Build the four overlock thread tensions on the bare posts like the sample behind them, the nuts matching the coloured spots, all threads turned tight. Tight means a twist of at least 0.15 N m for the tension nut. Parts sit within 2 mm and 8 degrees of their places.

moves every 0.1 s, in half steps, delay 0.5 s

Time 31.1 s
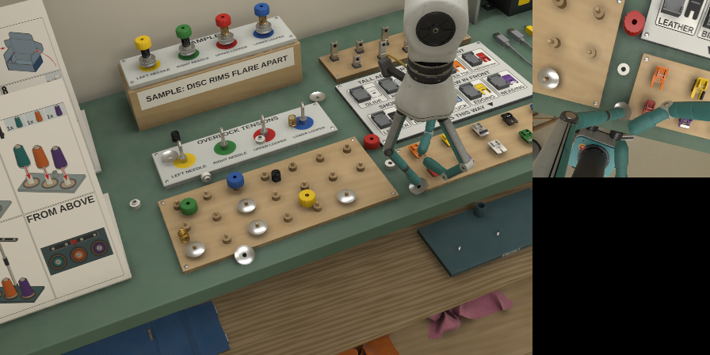C544 R544679425500600500599500511008t500500699i513508646m486508646e608544420

R501506496
R500498498t500500501
hold
hold
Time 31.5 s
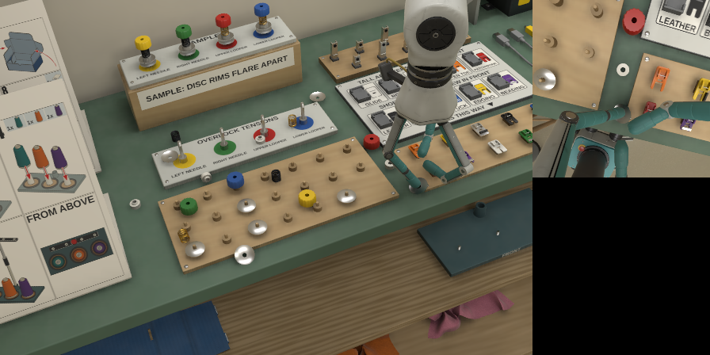C544 R544681425500600500599500511008t500500699i513508646m486508646e608544421

hold
hold
hold
hold
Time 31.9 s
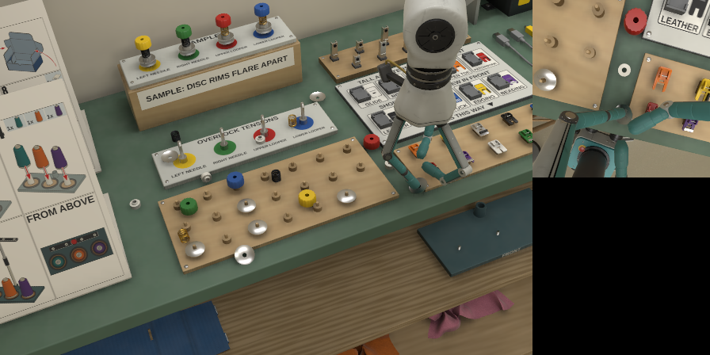C544 R543681425500600500599500511008t500500699i513508646m486508646e607545421

R501500496
R495504493
R490506487
R488506480
R491504475
R494504469
R496504467
R497502475t500496501
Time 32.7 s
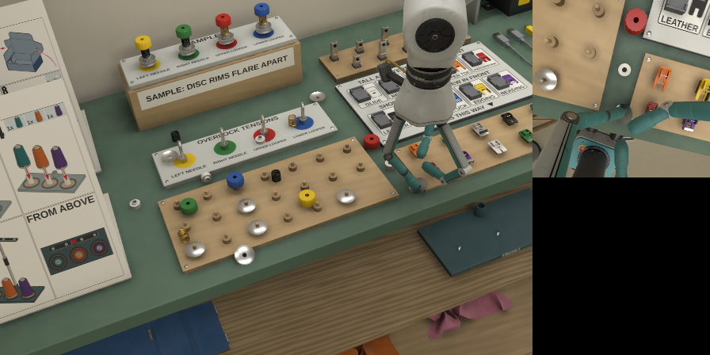C544 R543681424500600500599500511008t500500700i513508646m486508646e607545421

R498498486
R499486492
R499474494
R499462496
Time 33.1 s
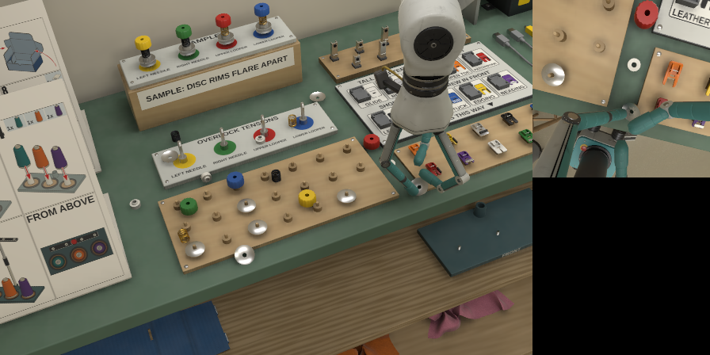C544 R542681421500600500599500511010t500502699i513508646m486508646e605544422

R500460498t500501500
R500470498
hold
hold
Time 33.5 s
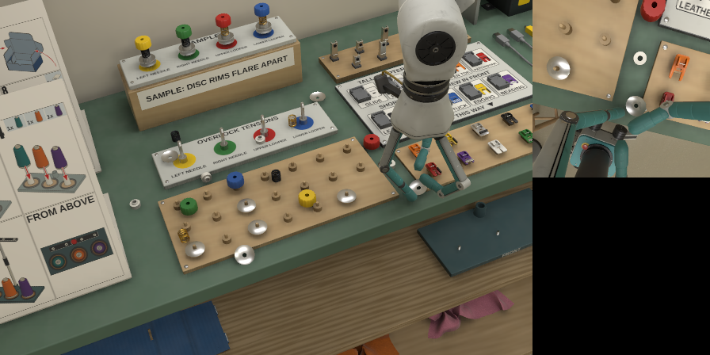C544 R541681419500600500599500511009t500499700i513508646m486508646e604544423

hold
R488486498
R476476499e493506507
R464472499e486506512
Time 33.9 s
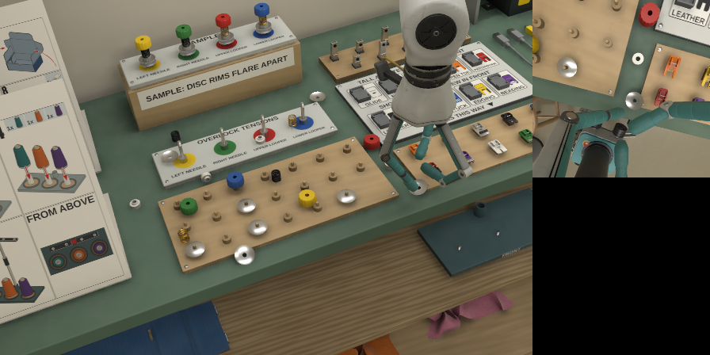C544 R541675418500600500599500511008t500500700i513508646m486508646e607541419

R462476499e480508514
R472482498e482506512
Re489506507
hold
R500498498
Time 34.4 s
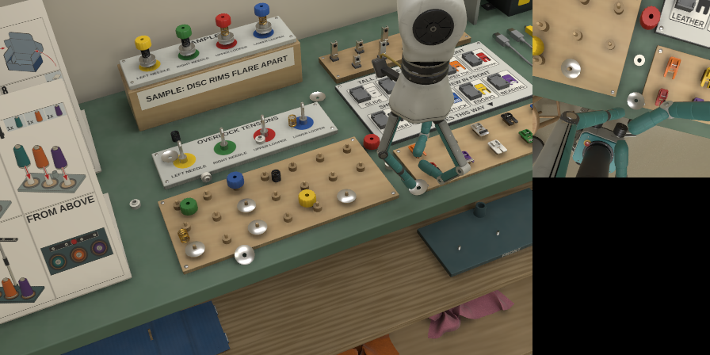C544 R540673419500600500599500511008t500500700i513508646m486508646e606540419

hold
hold
Rt500495501i502501505m498501505
Rt500472507i513508528m487507528
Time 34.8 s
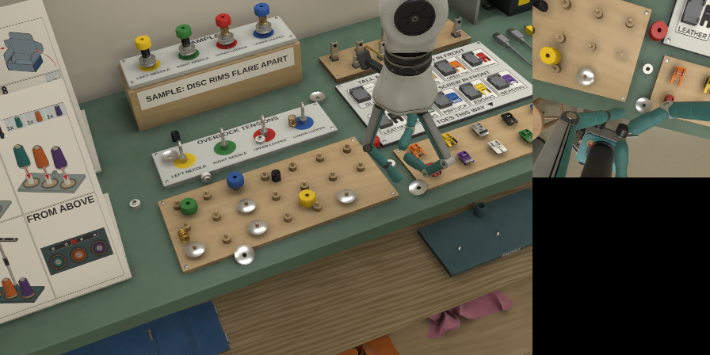C544 R535670419500600500599500511008t500500700i513508646m486508646e604540420

Rt500440507i539522548m462522548
Rt500425500i555532543m445532543
Rt500437492i546526521m454526521
Rm477513505
Ri512507499m488507499
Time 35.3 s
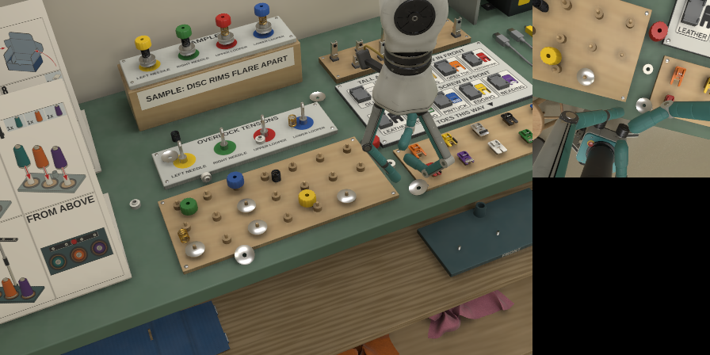C544 R535670419500600500599500511013t500496701i515509651m485509650e604540420

Rm493504499
hold
Rt500506500i493496500m507496500
Rt500512500i489494500m511494500
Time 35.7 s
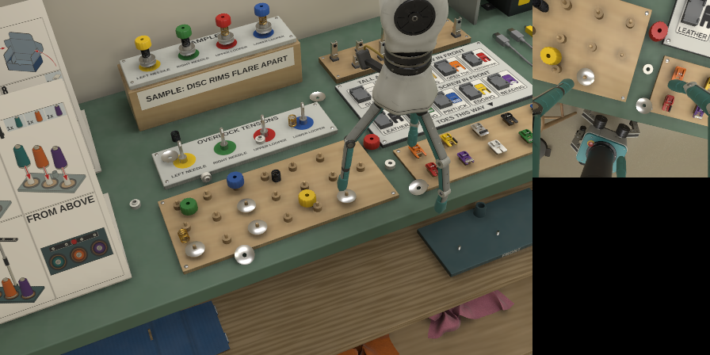C544 R535670419500600500599500511163t500409701i575543700m425543700e604540420

Rt500512500i490494500m511494500
Rt500512500i490495500m510494500
Rt500512500i490494500m511494500
Rt500512500i490494500m511494500
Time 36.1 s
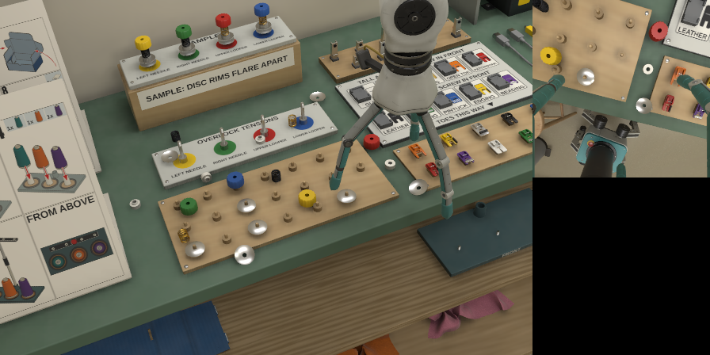C544 R535670419500600500599500511175t500404699i583548699m417548699e604540420

Rt500512500i490494500m510494500
Rt500512500i490494500m511494500
Rt500512500i490494500m511494500
Rt500512500i490494500m511494500
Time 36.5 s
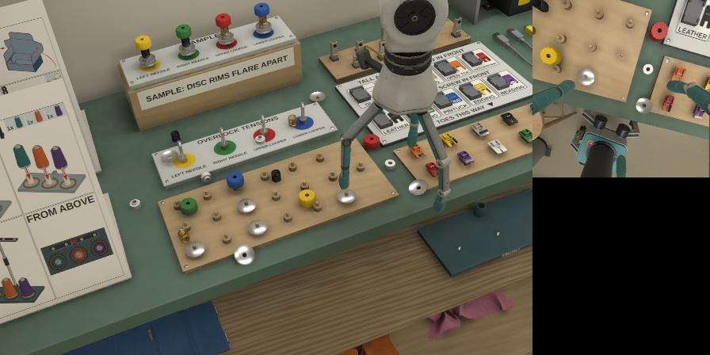C544 R535670419500600500599500511144t500421700i568539700m433539699e604540420

Rt500512500i490494500m510494500
Rt500512500i490494500m510494500
Rt500512495i489494497m510494492
Rt500512483i489494486m510494482
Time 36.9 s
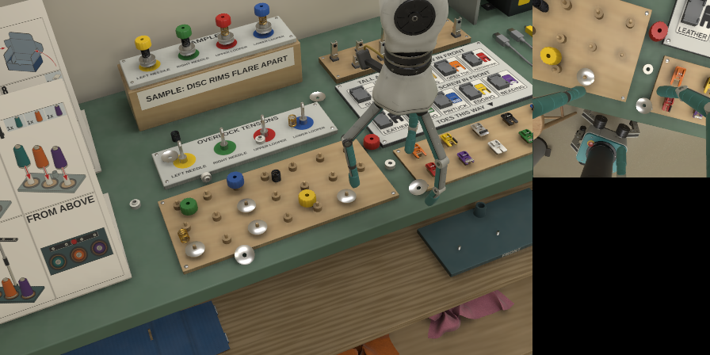C544 R535670419500600500599500511111t500438700i554531700m447531699e604540420

Rt500512473i490494476m510494472
Rt500511475i491495473m509495477
Rt500506491i495497490m503498495
Rt500505498i494497498m506497497
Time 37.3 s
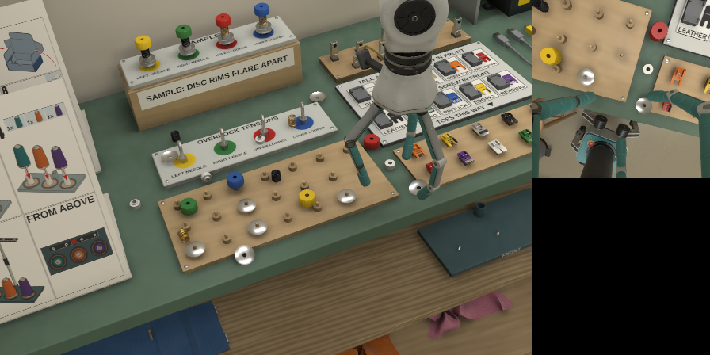C544 R535670419500600500599500511080t500454699i541523699m461523699e604540420

Rt500500498i500500497m500500498
Rt500501497i500500495m500500496
Rt500501498i501500496m500500498
Rt500503498i496497497m504498498
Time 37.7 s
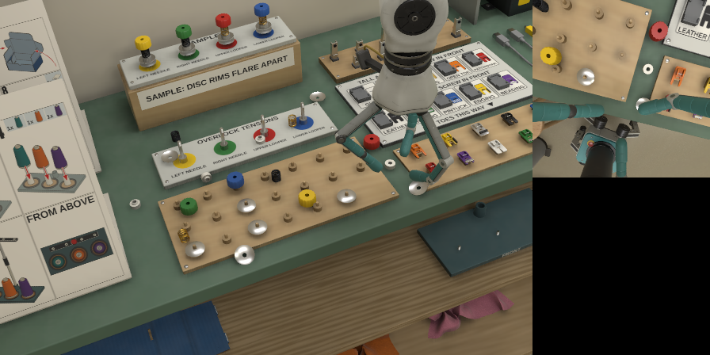C544 R535670419500600500599500511045t500471670i526515671m475514669e604540420

Rt500501500i498499500m501499500
R498498498
Ri501501501
R496498498500502498500
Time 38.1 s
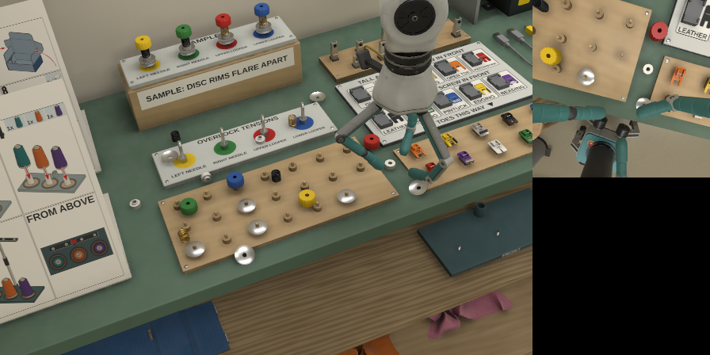C544 R535670419500600500599500511042t500473668i524514668m476514668e604540420

hold
R496500498500504500500
R496500498500506500500
R494500497
R494500497502506500500
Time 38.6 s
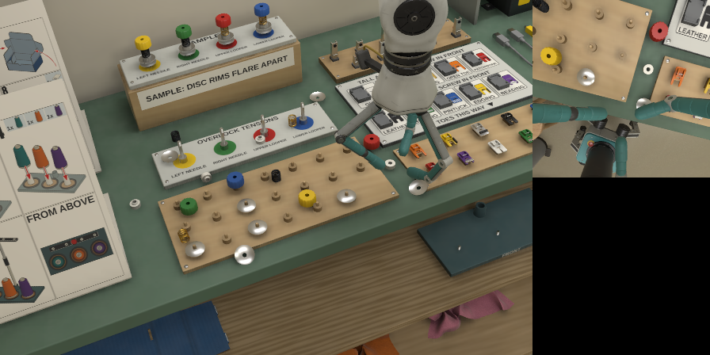C544 R535670419500600500599500511039t500474668i522513668m478513668e604540420

R492500499502506500500
R492500499500508500500
R490500499500510500500
R488502498500512500500
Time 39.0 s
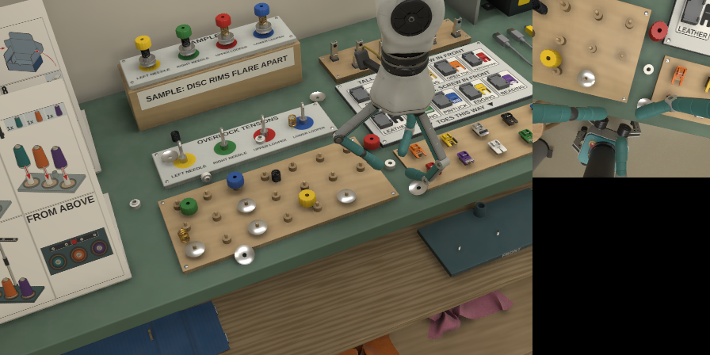C544 R534671419500600500600500509039t500474668i522513668m478513668e603541421

R486502498500512500500
R486504498500514500500
R484506498500516500500
R484508498500516500500
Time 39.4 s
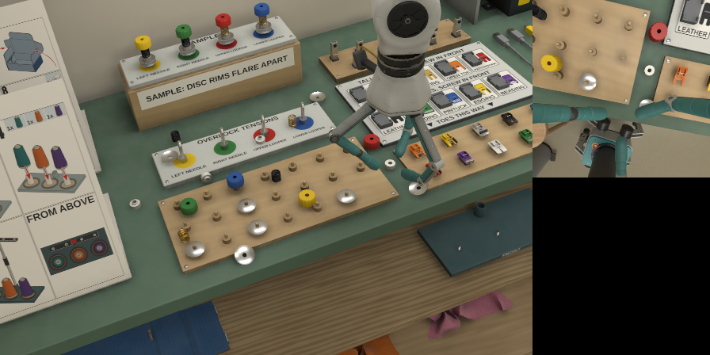C544 R533671419500600500600500505039t500474668i522513668m478513668e602540422

R480510497500518500500
R480510499502518500500e478518517
R478512499502520500500
R476514499500522500500
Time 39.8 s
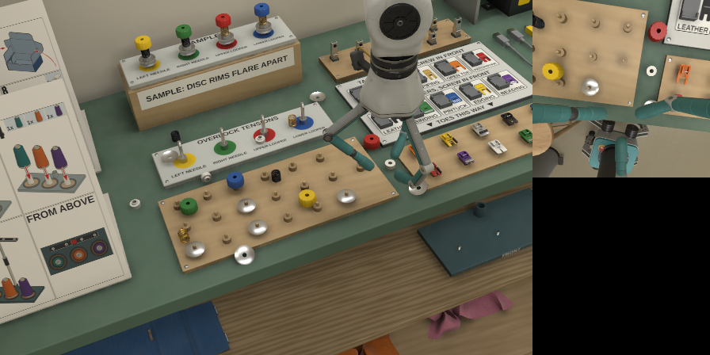C544 R531672419500600500600500497039t500474668i522513668m478513668e599541423

R474518501500522500500
R468522500500522500500
R464524499500520500500
R460528499500516500500
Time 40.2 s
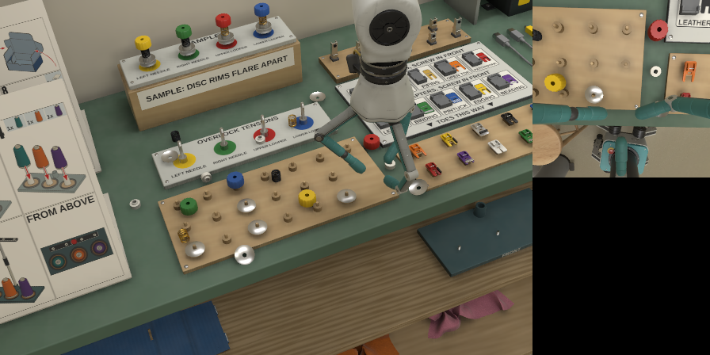C544 R527674419501600500599499486039t500474668i522513668m478513668e595542425

R456532498
R464528499
R478516499
R492506499502500502500
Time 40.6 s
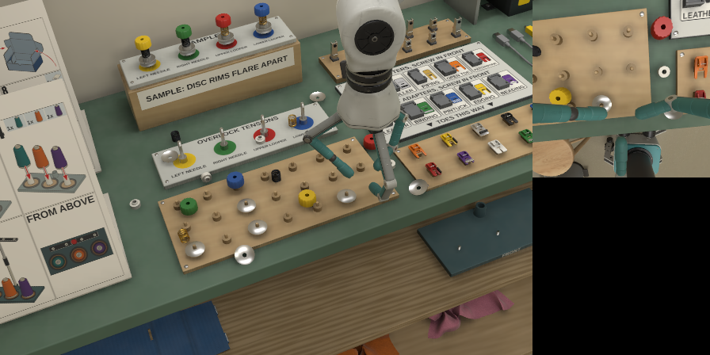C544 R523677420501600500596499474039t500474668i522513668m478513668e590545428

hold
hold
hold
hold
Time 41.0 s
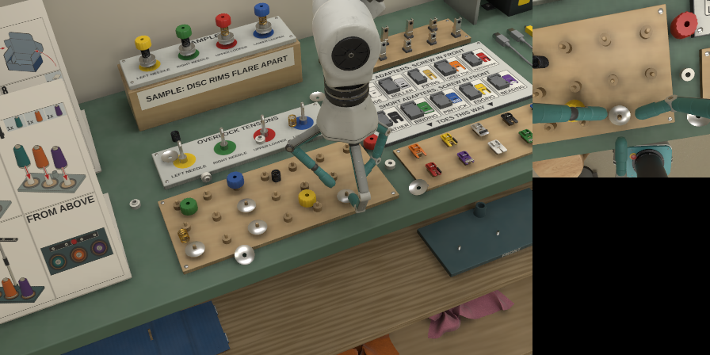C544 R516682420501600499595499468039t500474668i522513668m478513668e582550432

hold
hold
R502496498
hold
hold
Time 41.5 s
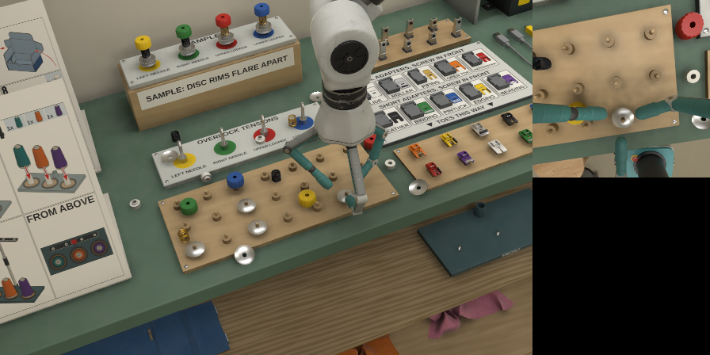C544 R515683420500600500595500469039t500474668i522513668m478513668e581550433

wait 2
R502502498
R504508497
R504512497
R502512498
R500510498
R500510498
R500508498
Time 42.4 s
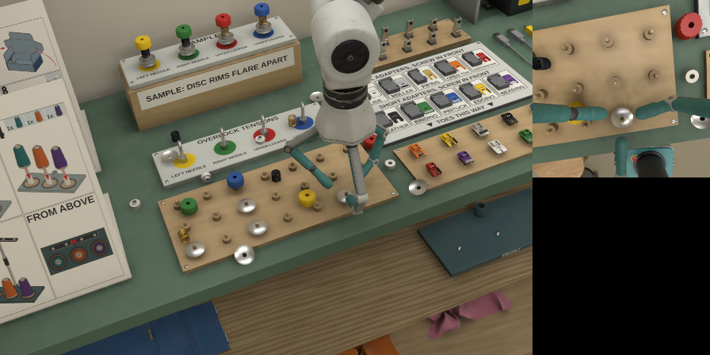C544 R515683420500600500595500469039t500474668i522513668m478513668e581550433

R500506498
R502504498
R502504496
R501504496
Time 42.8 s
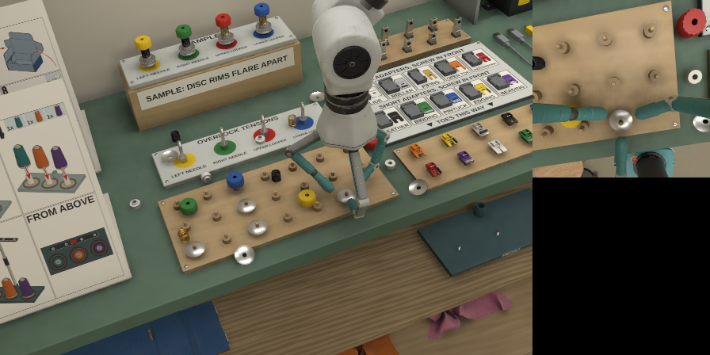C544 R516685420500600500595500469039t500474668i522513668m478513668e580551433

R501504496
R500504498
R502504498
R500498498
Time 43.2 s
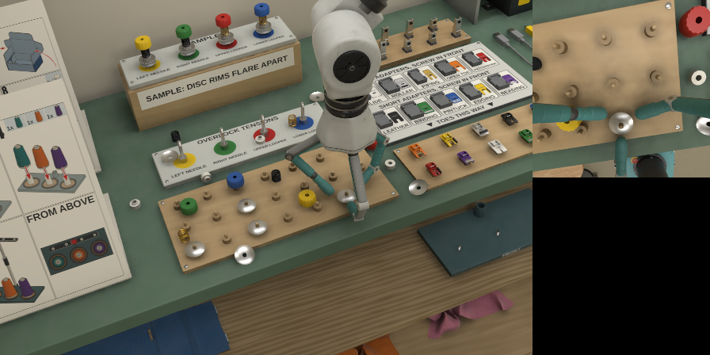C544 R516687420500600500595500468039t500474668i522513668m478513668e579552434

hold
Rt500499501
hold
R502498498
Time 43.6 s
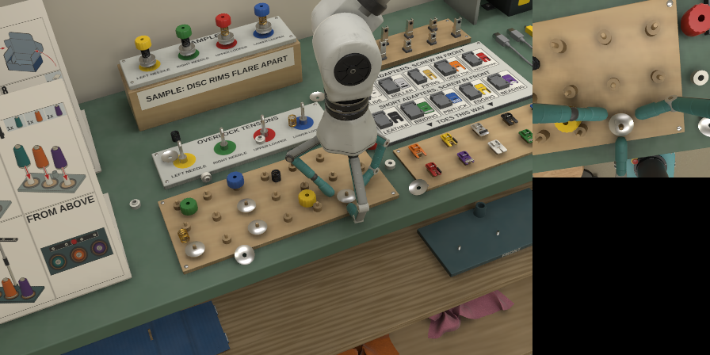C544 R516688420500600500595500468038t500475667i522513668m478513668e578552434

hold
hold
R500496498
R500494498t500499501
Rt500499500
hold
Rt500501499
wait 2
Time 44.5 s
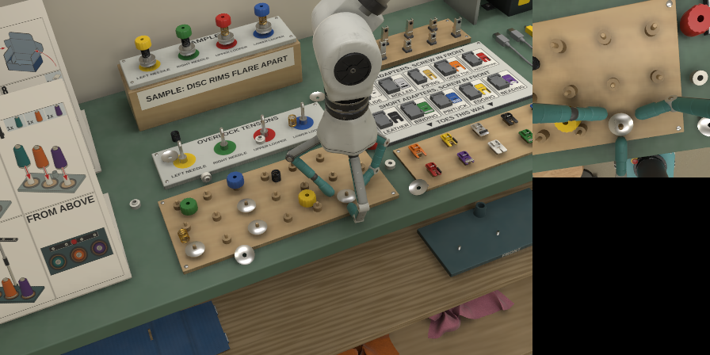C544 R516687420500600500595500469039t500474668i522513668m478513668e578552434

Rt500503500i497498500m503498500
Rt500505500i496498500m505498500
Rt500505500i496498500m505498500
Rt500505500i496498500m504497500
Rt500505500i496497500m504497500
Rt500505500i496497500m500499500
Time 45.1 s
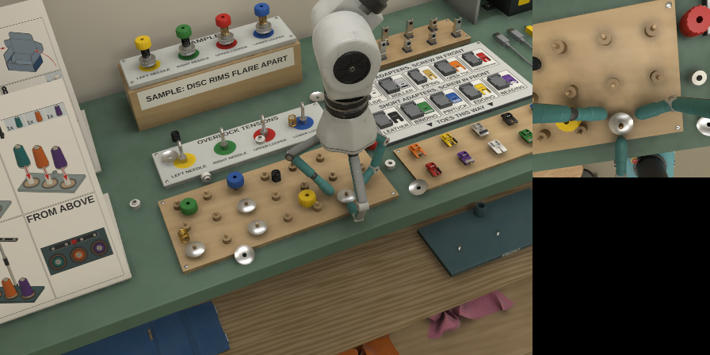C544 R516687420500600500595500469038t500474667i522513668m478513668e579552434

Rt500501499i499499499m502499499
Rt500503498i496498497m505497497
hold
Rt500502499i498499499m504498498
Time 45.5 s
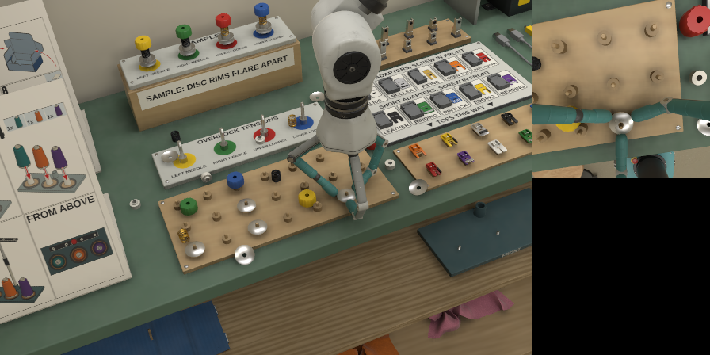C544 R516687420500600500595500469026t500481667i517510668m483510668e579552434

R500494498i497498499
R500478498m504498499
R494460501t500502499i496498498m504497498
R469454518
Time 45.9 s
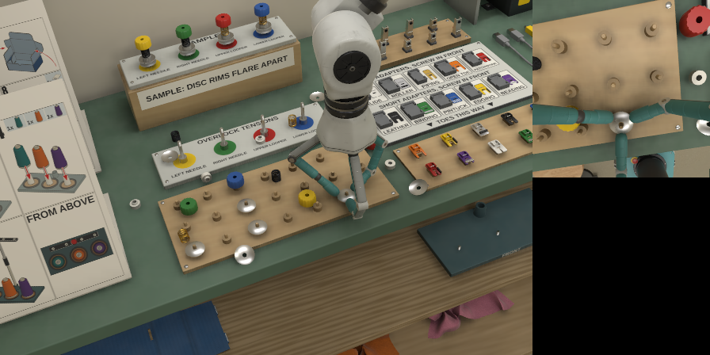C544 R516687420500600500595500469022t500483666i515509667m485509667e579552434

R443460537
R416472556
R401478566
R394482569e441552523
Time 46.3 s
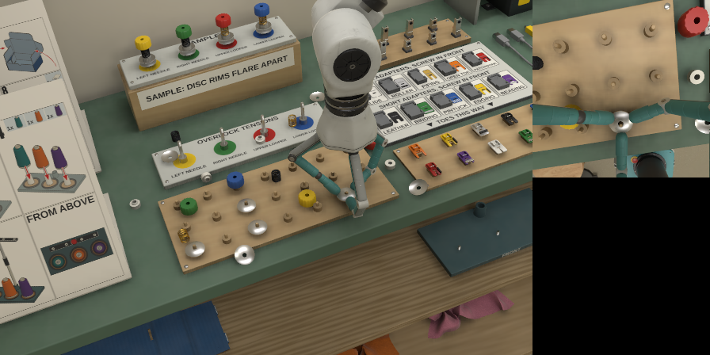C544 R516685420500600500595500469022t500484666i515509667m485509667e579551433

R392482569e435558522
R392484569e431560520
R392482569e426558515
R394484569e422564512
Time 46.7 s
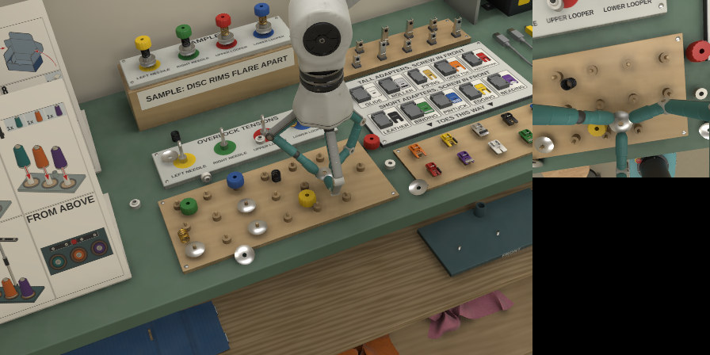C544 R506679427500600500595500469022t500484666i515509667m485509667e578551434

R397486568
R408490561
R427496549
R456498529
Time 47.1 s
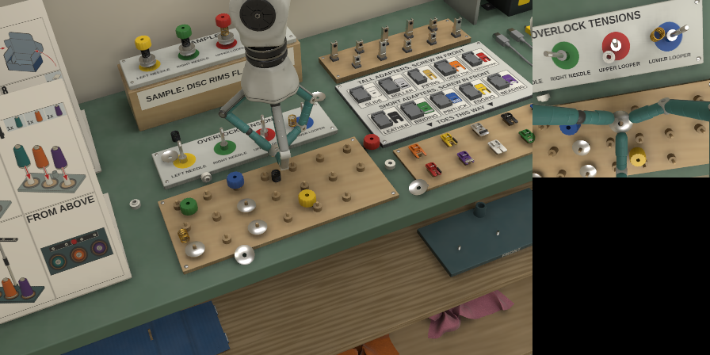C544 R487677439501600500595499469022t500484666i515509667m485509667e568560437

R482498512
hold
hold
hold
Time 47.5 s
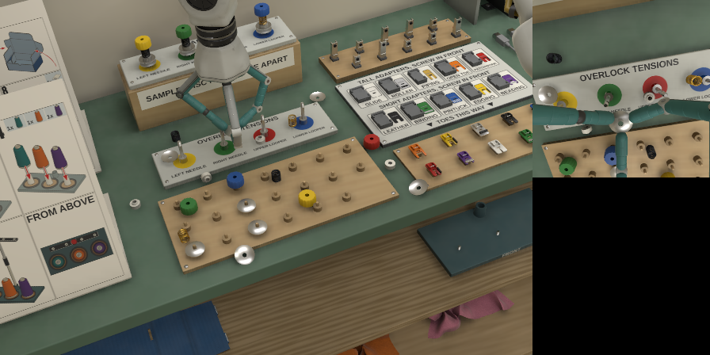C544 R469675451501600499595499469022t500484666i515509667m485509667e555570439

hold
R502500498
R502504498
R502508498
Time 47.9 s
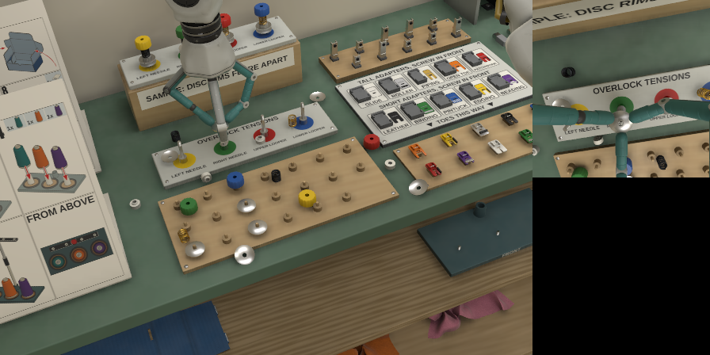C544 R465675454500600500595500469022t500484666i515509667m485509667e550574439

R502510498
R504510499
R504510499
R504512499
R502512498
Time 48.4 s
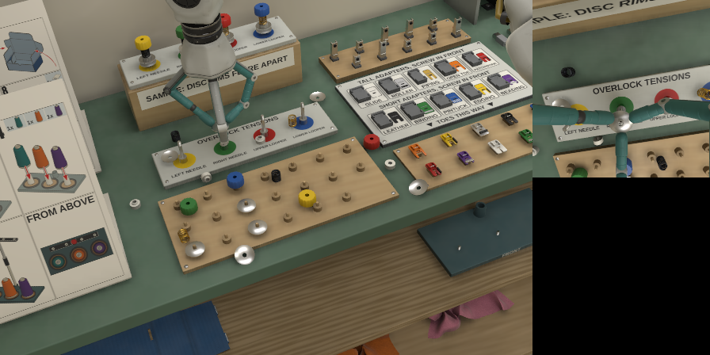C544 R465675454500600500595500469022t500484666i515509667m485509667e550574439

R502506498
hold
hold
R500500498
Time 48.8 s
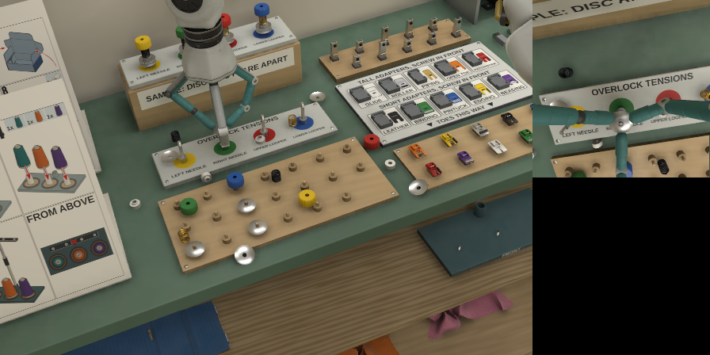C544 R465677454500600500595500469022t500484666i515509667m485509667e550575439

hold
R501500496
hold
R502502496
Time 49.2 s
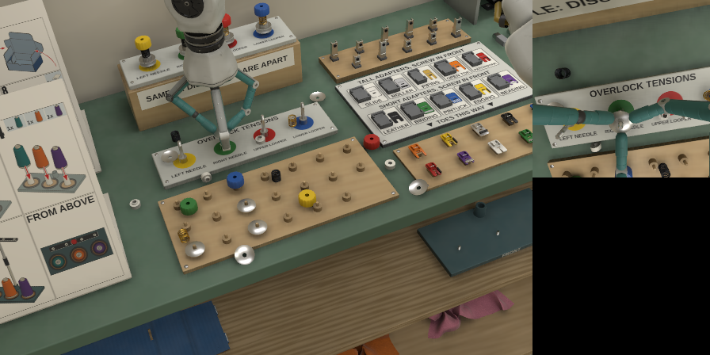C544 R465679454500600500595500469022t500484666i515509667m484509667e549575439

R502504498
R502508498
R502512498
R502518498
R502498498
R502496498
hold
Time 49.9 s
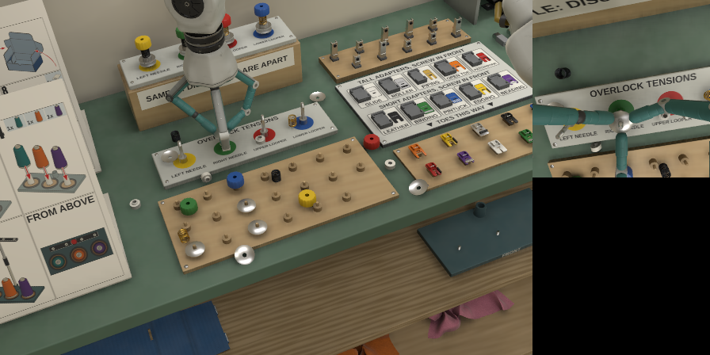C544 R465679454500600500595500469022t500484666i515509667m485509667e549575439

hold
hold
hold
hold
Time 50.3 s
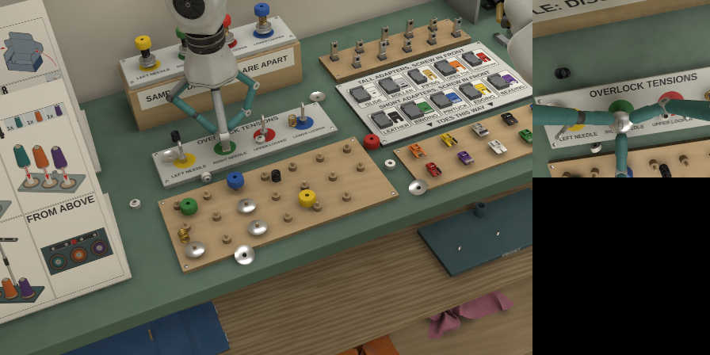C544 R465680454500600500595500468022t500484665i515508666m485509665e549575439

R504498499
hold
R502498500
R500500500
R498500498
R501500496
hold
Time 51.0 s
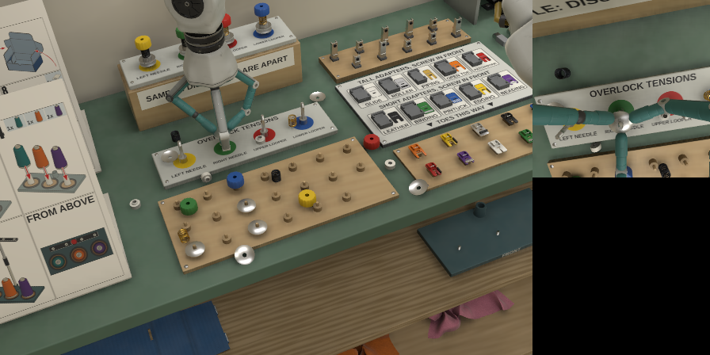C544 R466679454500600500595500469022t500484666i515509666m484509666e549575439

R502502496
R504502499
R504504499
R502506498
R502510498
R502514498
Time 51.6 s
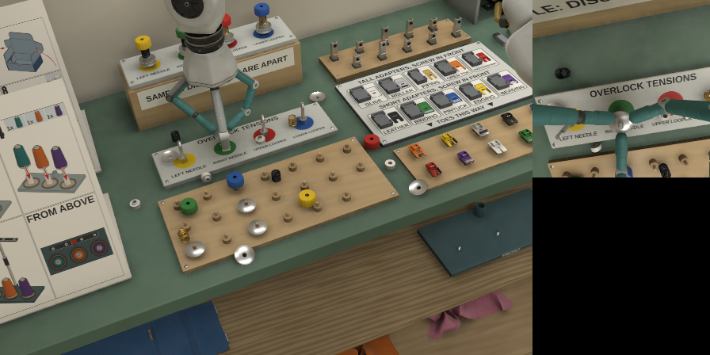C544 R465679454500600500595500469022t500484666i515509666m484509666e549575439

R502498498
hold
hold
hold
hold
